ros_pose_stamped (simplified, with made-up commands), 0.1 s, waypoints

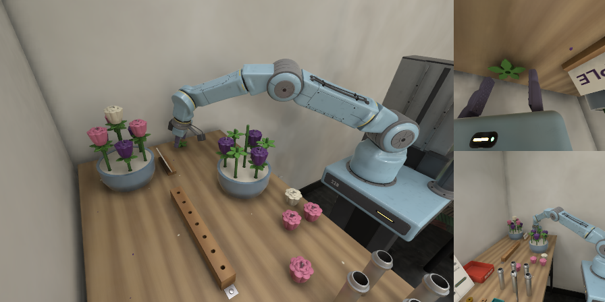R 639 -463 32, 20 -19 -96, 69 72 0, 63. Base. Camera 870 260 482, -45 -71 -54, -85 52 3
pose: {position: {x: 0.6389, y: -0.4632, z: 0.0323}, orientation: {x: 0.370, y: 0.919, z: -0.052, w: 0.127}}
gripper: {position: 0.0629}
base: {forward: 0.0000, left: 0.0000, turn_left: 0.000}

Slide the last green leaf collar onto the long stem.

pose: {position: {x: 0.6383, y: -0.4638, z: 0.0203}, orientation: {x: 0.374, y: 0.917, z: -0.056, w: 0.128}}
base: {forward: 0.0000, left: -0.0003, turn_left: 0.000}
